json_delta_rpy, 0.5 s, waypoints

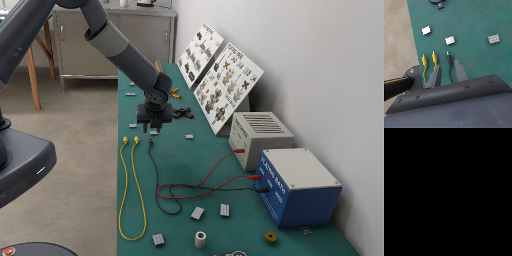R 337 419 77, -29 40 -87, 82 58 -1, 34. Base. Camera 767 -403 604, -29 83 -48, 92 37 9

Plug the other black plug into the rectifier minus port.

{"arm": {"position": {"x": -11.9, "y": 17.3, "z": -55.4}}, "base": {"forward": -0.1, "left": 0.0, "turn_left": 0.0}}
